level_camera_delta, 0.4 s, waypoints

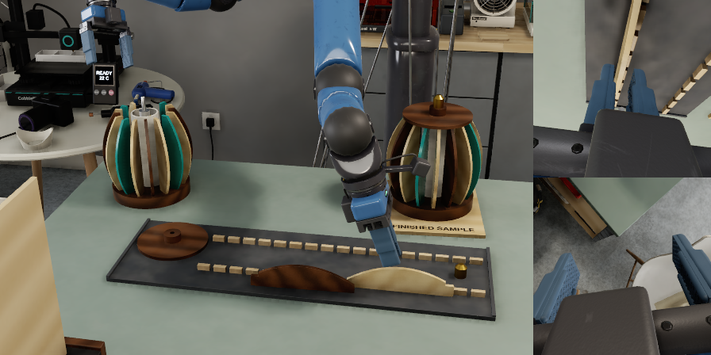R -377 521 1727, 14 85 -51, -66 -31 -69, 94. L 185 656 1063, 32 94 -7, 20 0 98, 17. Base. Camera 1593, -1 43 90, 100 2 0

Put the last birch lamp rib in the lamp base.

R500500500 L498539500 B500500500
